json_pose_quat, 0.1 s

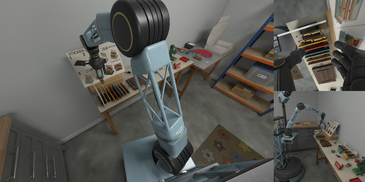R 681 304 1069, 1 1 -100, 100 3 1, 82, tips 0 -54 176, 30 51 178, 0 51 178, -30 51 178. Base. Camera 17 189 1569, 65 -18 -74, -27 -96 0
{"arm": {"position": [0.681, 0.304, 1.069], "rotation": [0.001, 0.698, 0.716, 0.005], "gripper": 0.082, "thumb": [0.000, -0.054, 0.176], "index": [0.030, 0.051, 0.178], "middle": [0.000, 0.051, 0.178], "ring": [-0.030, 0.051, 0.178]}, "base": [0.000, 0.000, 0.000]}

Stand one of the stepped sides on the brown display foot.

{"arm": {"position": [0.680, 0.304, 1.049]}}
